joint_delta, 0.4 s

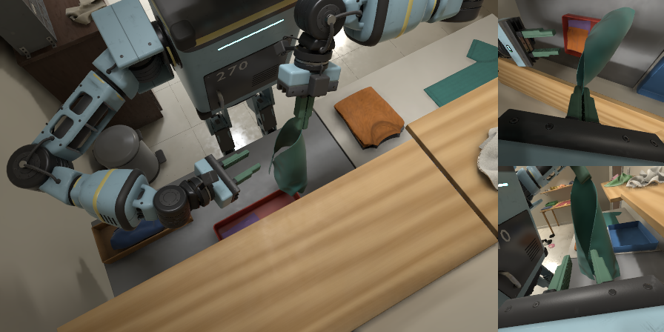R joints 83 69 -78 121 152 -49 -78, 343 -133 370, -16 95 -27, 99 16 -1, 34. L joints 121 24 -76 123 87 -84 -82, 359 -12 473, 42 -34 -84, 15 94 -30, 2. Torso joints 500. Base. Camera 610 -234 1045, -35 13 -93, 47 88 -6

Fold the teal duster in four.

R501486500500493510511500 L499501500500500501499501 B500500500
